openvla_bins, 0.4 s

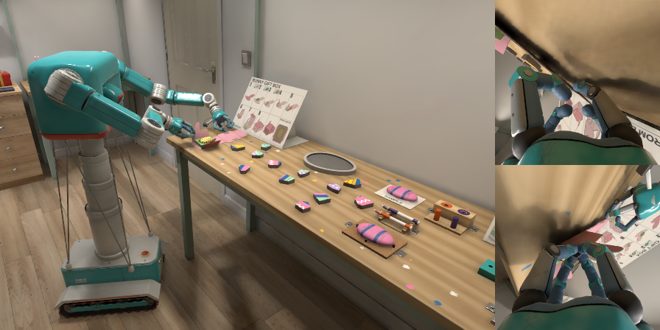R -270 -151 1643, 75 35 56, 60 -71 -36, 1, tips 0 -8 122, 8 0 123, 0 7 122, -7 0 123. L -105 -178 1788, 49 82 -28, -40 50 76, 6, tips 0 0 123, 19 0 91, 0 -20 91, -19 0 90. Base. Camera 615, 1 -91 -42

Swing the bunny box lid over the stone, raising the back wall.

127 129 129 125 129 127 0 128 128 128 128 128 128 128 128 128 128 128 128 134 117 108 133 128 85 13 128 128 128 128 128 128 128 128 128 128 128 128 128 128 128
